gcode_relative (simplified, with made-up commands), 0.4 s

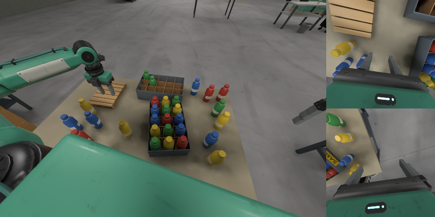R 432 -383 297, 0 0 -100, 0 -100 0, 110. L 441 438 186, 1 0 -100, 14 -99 1, 48. Base. Head 18 51. Camera 125 24 588, 59 19 -78, 31 -95 0

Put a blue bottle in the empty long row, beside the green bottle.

T2 G91 G1 X-77.7 Y44.5 Z-2.0
